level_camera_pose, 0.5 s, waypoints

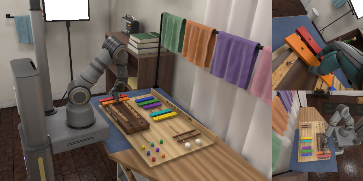R -96 766 1413, 11 99 6, -49 0 87, 16, tips 13 18 105, 12 57 106, 5 37 56. Base. Camera 838, 2 44 90, 100 -4 0
R476692603511599506451500587016t500500500i500500500m500500500 B500500500

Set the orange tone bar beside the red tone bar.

R476692603511599506451500587024t500495500i500507500
